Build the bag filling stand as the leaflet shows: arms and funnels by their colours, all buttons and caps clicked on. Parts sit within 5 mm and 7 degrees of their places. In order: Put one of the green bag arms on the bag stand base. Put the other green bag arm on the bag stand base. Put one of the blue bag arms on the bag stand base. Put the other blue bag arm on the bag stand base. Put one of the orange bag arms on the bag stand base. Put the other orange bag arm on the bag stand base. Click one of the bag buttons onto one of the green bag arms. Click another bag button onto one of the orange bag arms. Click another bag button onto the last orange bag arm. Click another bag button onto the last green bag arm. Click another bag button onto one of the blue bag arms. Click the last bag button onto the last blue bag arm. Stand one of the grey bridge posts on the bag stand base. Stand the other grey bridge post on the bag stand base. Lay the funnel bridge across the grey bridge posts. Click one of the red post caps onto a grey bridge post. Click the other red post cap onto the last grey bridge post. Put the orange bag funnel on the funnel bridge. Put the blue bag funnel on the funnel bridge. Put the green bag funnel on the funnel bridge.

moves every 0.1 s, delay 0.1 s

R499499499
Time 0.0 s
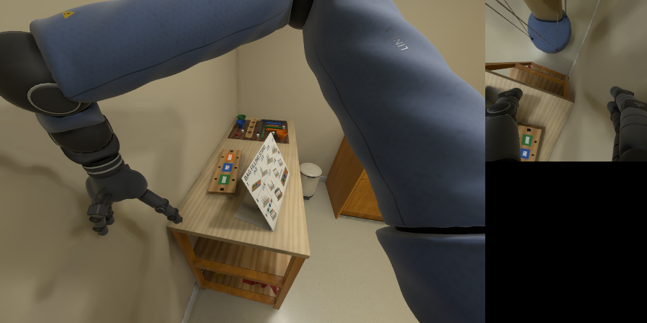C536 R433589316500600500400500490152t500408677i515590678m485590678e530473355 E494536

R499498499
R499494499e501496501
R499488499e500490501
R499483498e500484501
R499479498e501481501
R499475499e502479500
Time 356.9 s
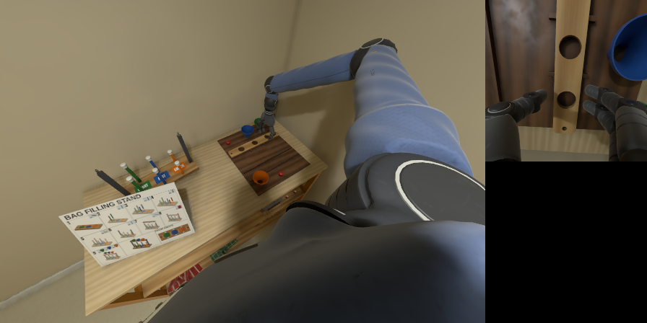C553 R543694464500600500447500585066t500455676i515543678m485543678e605550395 E469553

hold
hold
hold
hold
hold
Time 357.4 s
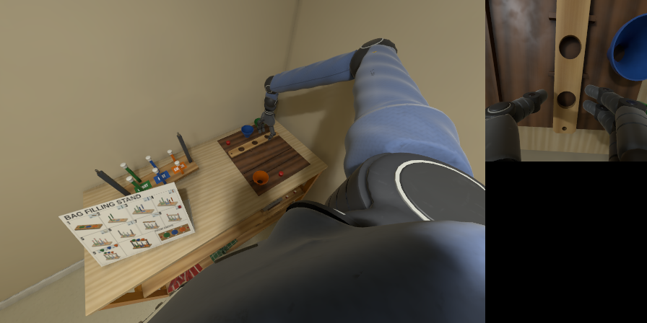C553 R543694464500600500447500585066t500455676i515543678m485543678e605550395 E469553

hold
R499507499
R498516499500500499500
R498520499
R499517499
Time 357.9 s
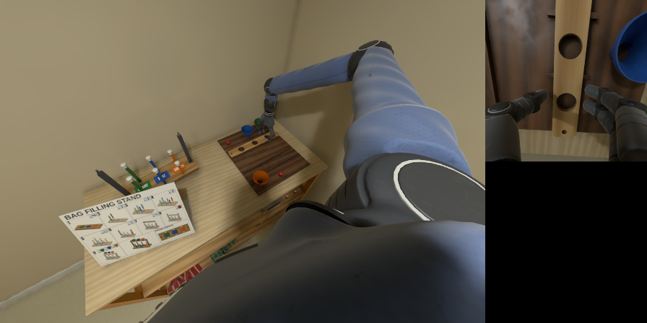C553 R542698465500600500447500585066t500455676i515543678m485543678e603552396 E469553

R500509498
hold
hold
Rt500504500i500496500m500496500
Rt500505500i500495500m500495500
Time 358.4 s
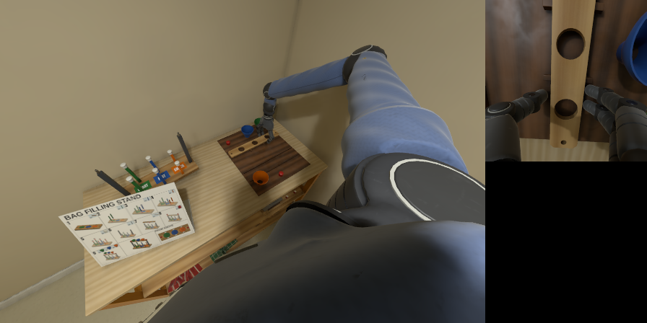C553 R542703464501600500447500585066t500455676i515543678m485543678e601555396 E469553

Rt500505500i500495500m500495500
Rt500505500i500495500m500495500
Rt500505500i500495500m500495500
Rt500501500i500499500m500499500
Rt500508498i500494499m500494499
Rt500517496i500488497m500488497
Rt500523494i500483496m500483496
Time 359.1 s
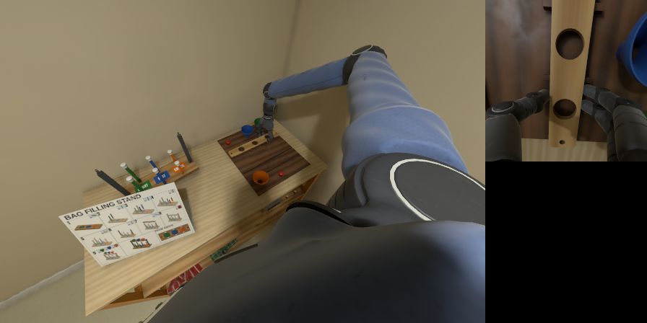C553 R542703464501600500447500585053t500462676i515537678m485537678e601555396 E469553

hold
Rt500522494i500482496m500482496
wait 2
R500495499
R500492499
R500488499e498496501
R499485498e498495502
R499486499e499495500
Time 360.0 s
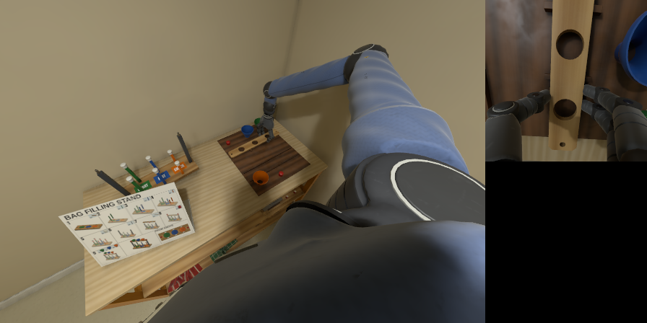C553 R542701464501600500447500585052t500462676i515537678m485537678e602553396 E469553

R499489499
R500493499
hold
hold
hold
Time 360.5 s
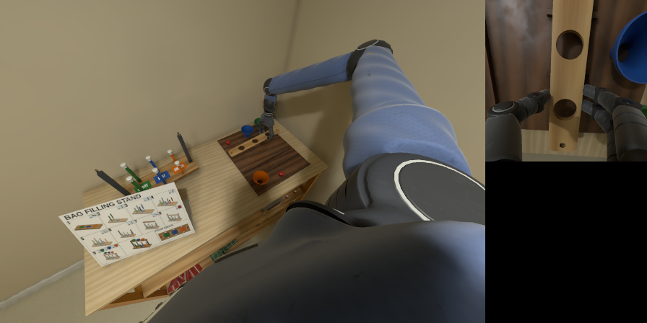C553 R542697465501600500447500585052t500462676i515537678m485537678e603551396 E469553

R499484498
R497469497
R491454494
R485445491e504479498
R479438489499499501500e501474499
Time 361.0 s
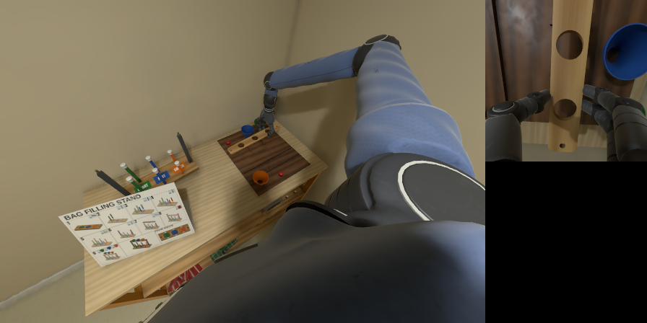C553 R541686463501600501447500585052t500462676i515537678m485537678e606546394 E469553

R476436488
R475437487498499500500
R474439486498499500500e494478501
R471439485498499501500e491477502
R467440483e488478503
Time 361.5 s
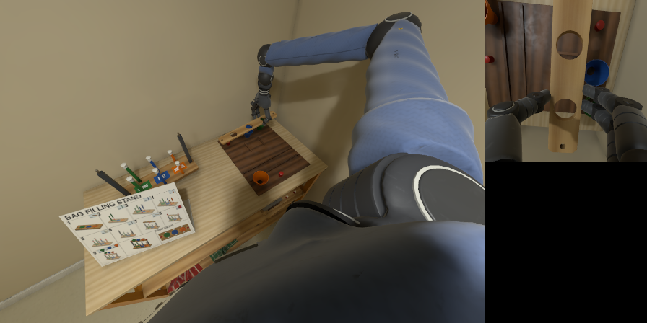C553 R527651457499600500446499584052t500462676i515537678m485537678e608530393 E469553

R462445481499499500500e481480506
R456452478498498500500e475480508
R450459475e472482509
R447465473498499501500e469481509
R444473472e461470508
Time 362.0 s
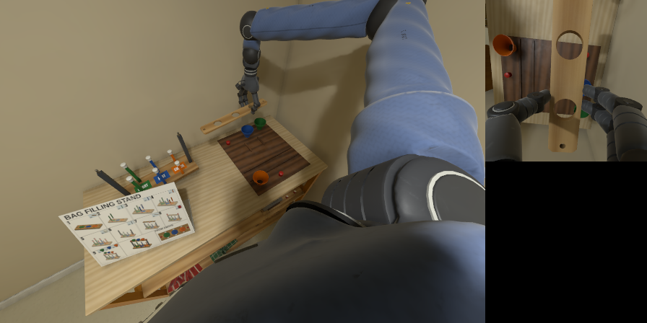C553 R507628448499600499444500583052t500462676i515537678m485537678e599521395 E469553

R442478470499499501500e456462506
R441484469499498501500e455475507
R440489469e454480506
R441495470499499501500e451481505
R441496470499499502500e452488505
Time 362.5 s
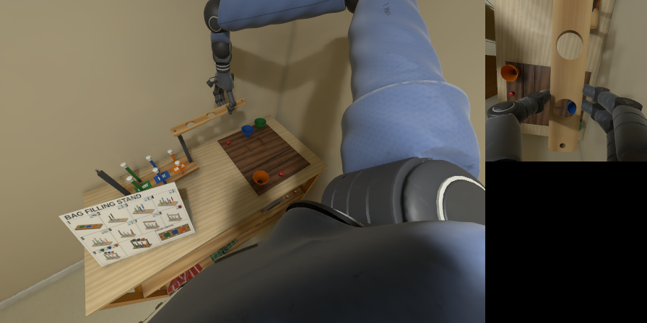C553 R477618434498600498442501582052t500462676i515537678m485537678e577505399 E469553

R441498469499499502500e453499506
R440499469499499502500e451502505
R440498470499499502500e450502503
R440498469499499501500e450504502
R440499468499499501500e448505500
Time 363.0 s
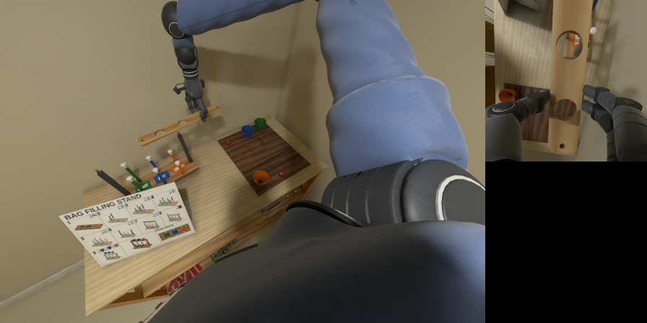C553 R442618417497600496441501580052t500462676i515537678m485537678e544501401 E469553

R439500469499498502500e447506498
R440500470e448507496
R441502470e447508494
R444507471500499502500e448510492
R450514473
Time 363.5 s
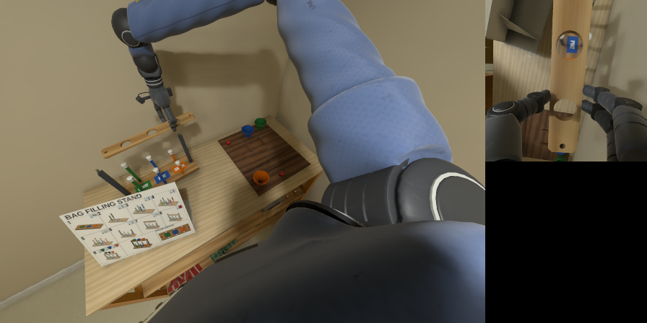C553 R413619403496600495439501579052t500462676i515537678m485537678e521502399 E469553

R468522482
R485526492e484527503
R497522498e494525505
R501513499
R501505498
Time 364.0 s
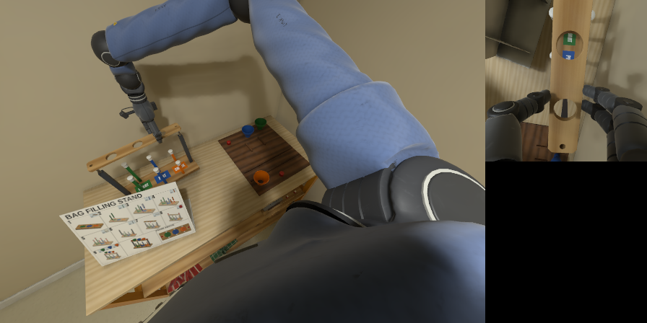C553 R399630396496600495438501579052t500462676i515537678m485537678e506511398 E469553

R499501497
R498500497
hold
hold
hold
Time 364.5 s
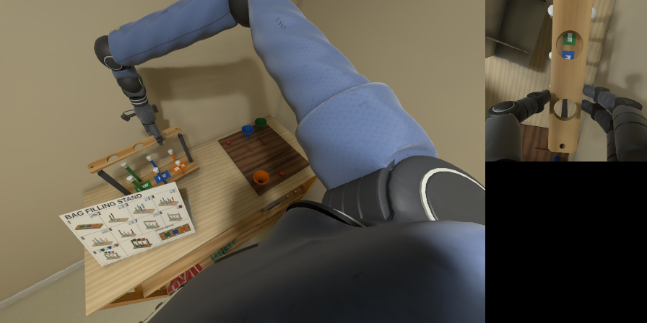C553 R398632396495600496438500579052t500462676i515537678m485537678e506513398 E469553

hold
hold
R500498498
hold
hold
R500499498499500500500
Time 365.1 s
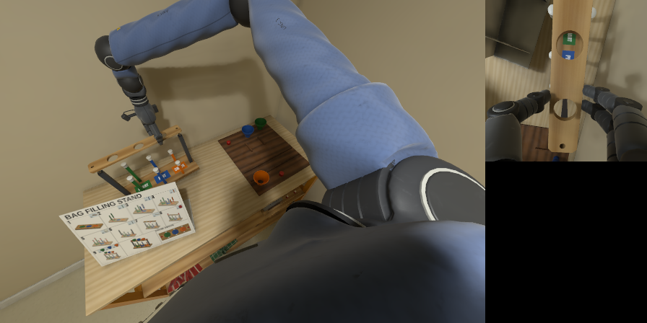C553 R398632396495600496438500579052t500462676i515537678m485537678e506513398 E469553

R500501499
R500503499499500501500
R500504499
R500503499
R500503499
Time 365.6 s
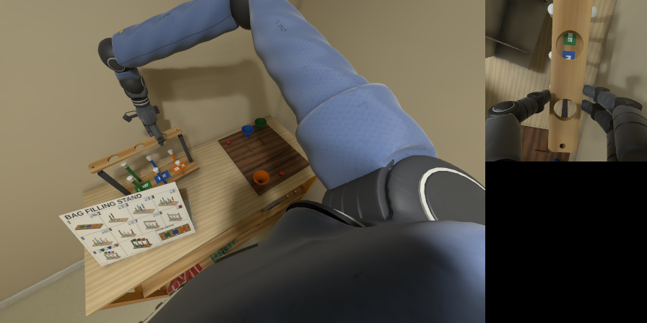C553 R398634396495600494438501579052t500462676i515537678m485537678e507515399 E469553

R500503499
R500503499
R500503498
R500503498
R500503498
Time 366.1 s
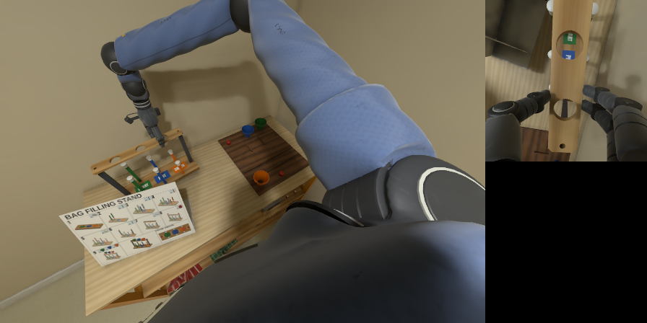C553 R399637396495600494438501579052t500462676i515537678m485537678e507516399 E469553

R500503499
R500504498
R499504498
R499504498
R500503498
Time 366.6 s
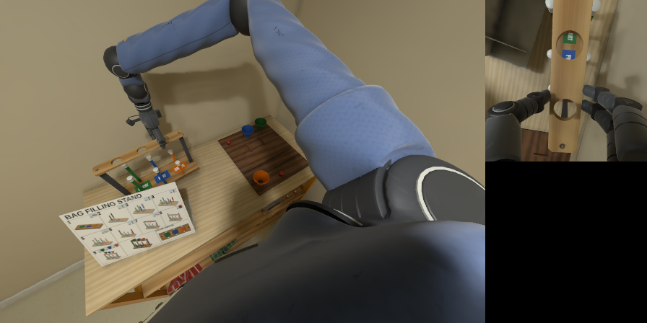C553 R398640396495600494438501579052t500462676i515537678m485537678e506518399 E469553

R500503498500500501500
R500503498
R500504499
R499503499
R500498498
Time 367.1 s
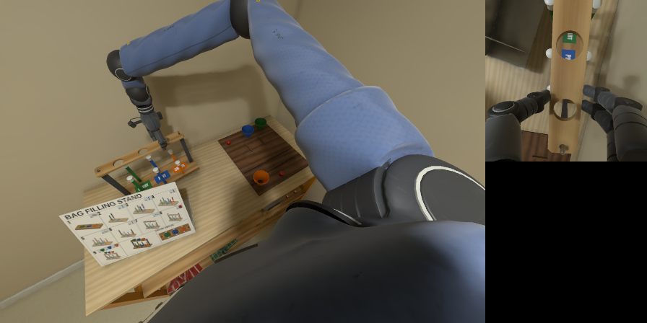C553 R398642396494600494438501579052t500462676i515537678m485537678e506520400 E469553

hold
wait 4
R499499498t500519495i500484496m500485497
Rt500508498i500493499m500494499
Rt500499500i500501500m500501500
Rt500498500i500502500m500502500
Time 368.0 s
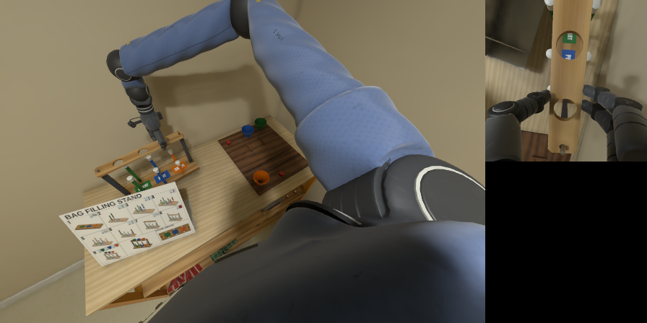C553 R398642396494600494438501579053t500462676i515537678m485537678e506520400 E469553

R500498499t500497500i500503500m500503500
Rt500497500i500504500m500504500
Rt500497500
hold
hold
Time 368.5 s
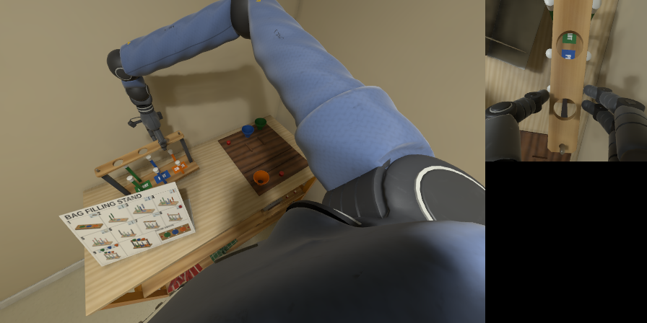C553 R398642396494600494438501579062t500457676i515542678m485541678e507520400 E469553

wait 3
R501486498500500499500t500498500i500501500m500502500
R505473497t500504500i500496500m500496500
R522465497501498500500t500512500i500488500m500488500
R542466496501495500500i500488500e540476505
R556469497501492500500t500511500i500488500m500488500
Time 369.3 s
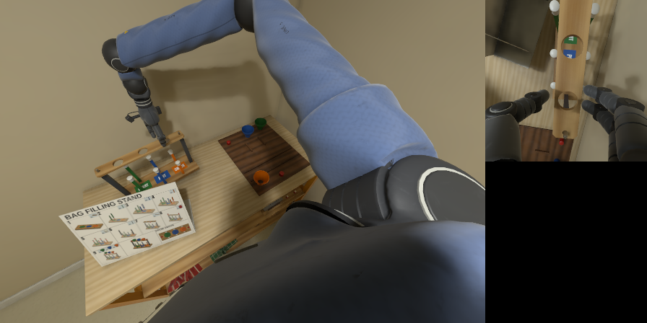C553 R403633396494600495438501578055t500461677i515538678m485538678e512515400 E469553

R562475496501489499500t500505499i500496499m500496499
R565482496501488499500t500502500i500497500m500498500e557487504
R564487496500487499500t500504499i500496499m500497499e559489502
R565491495500487499500t500511497i500491498m500492498e561493500
R566494495500487498500t500502500i500498500m500499500e560497498
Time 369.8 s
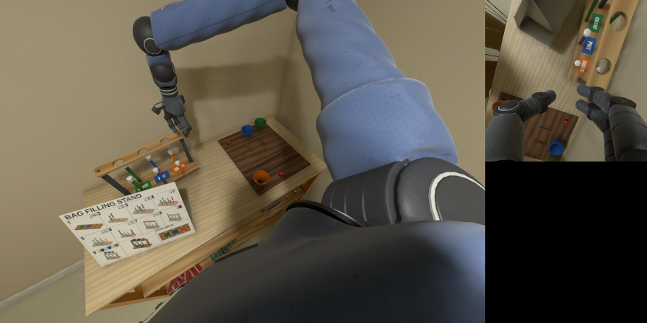C553 R434621395494600496424498565034t500471676i515528678m485528677e543505402 E469553

R567494495501487498500t500505499i500495499m500496500e562497495
R567496495501487499500t500495502i500504501m500503502e563499492
R567497495501487499500m500502501e564503490
R567498496500487498500i500504501e564507488
R566500496500487498500e564509485
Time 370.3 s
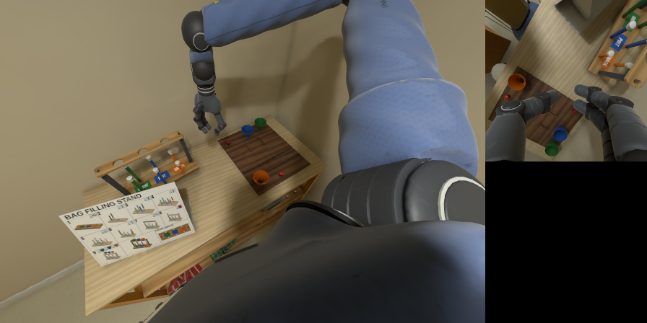C553 R470619393496600497411497545029t500474676i515525677m485526678e577503399 E469553

R566502496501487499500e565512481
R567506495501487499500e565516478
R565509495501487498500e563522477
R564515496501487498500e561525474
R562520497501487498500
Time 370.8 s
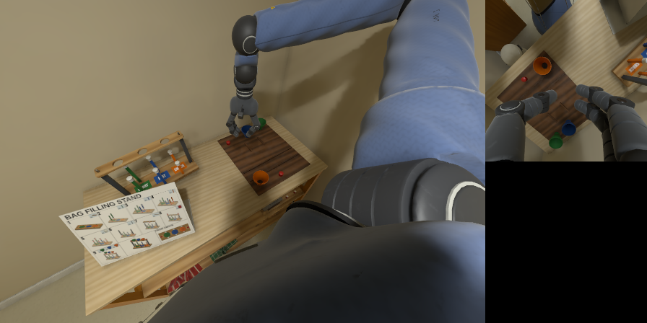C553 R508622391497600498402498520032t500472676i515526678m485526678e617513385 E469553

R560527496501487498500
R556533496501487499500
R551541496501487499500e545535470
R545546497501488498500
R537551497501488498500
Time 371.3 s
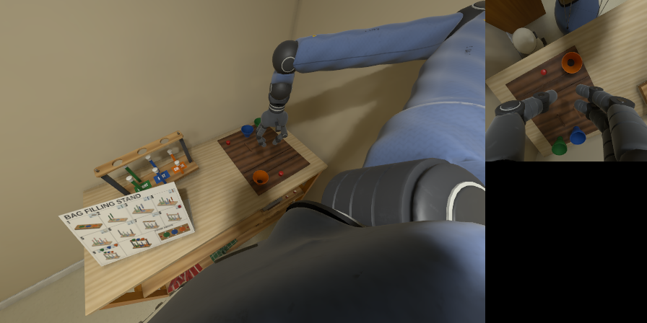C553 R536638390498600499400498498032t500472677i515526678m485526678e639528372 E469553

R533555497501487499500
R530557498502487499500
R529558497502488499500e516519485
R527557497501490500500e511515489
R524553498501493500500e508513493
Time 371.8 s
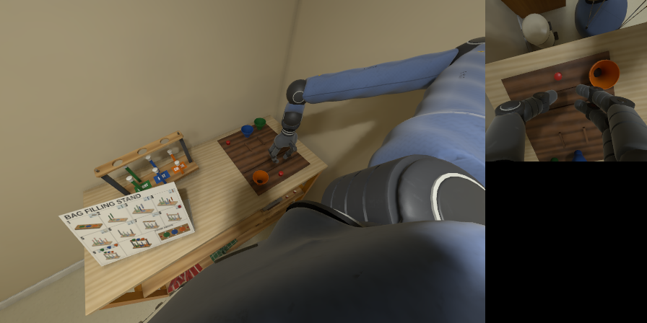C553 R554668389501600500403501475032t500472677i515526678m485527678e648541364 E469553

R516544498501496500500e502510499
R508534499
R502522499
R500513499
R499506498e501505498
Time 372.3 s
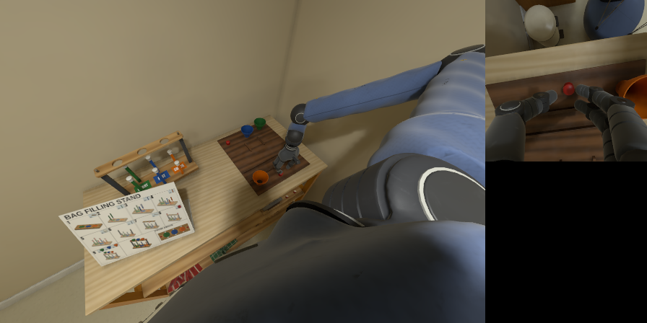C553 R562691389501600500405501468032t500472677i515526678m485527678e647545365 E469553

R499502498e503506497
Re503506496
R500499499
hold
hold
